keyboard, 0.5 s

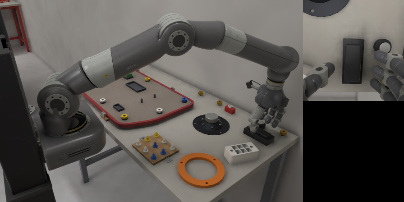R 426 586 861, -3 99 11, 81 -4 59, 71, tips 0 -48 176, 30 46 178, 0 46 178, -30 46 178. Base. Camera 1516, -1 48 87, 100 2 0

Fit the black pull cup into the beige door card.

> a1 f28 w1 x15 thumb 0 8 0 index 0 -8 0 middle 0 -8 0 ring 0 -9 0
